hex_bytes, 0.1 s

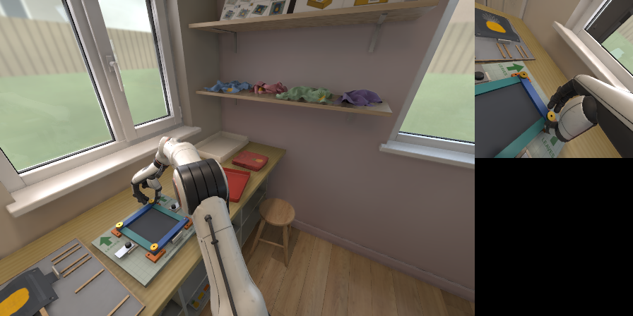R -402 582 646, 0 100 0, -100 0 3, 30, tips 21 41 176, 34 92 178, 9 93 178, -14 57 94, -30 55 85. Base. Camera 1452, 0 49 87, 100 0 0

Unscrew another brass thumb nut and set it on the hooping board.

80080080080280899CC72800800800800800800800800800800800800800800800800800800
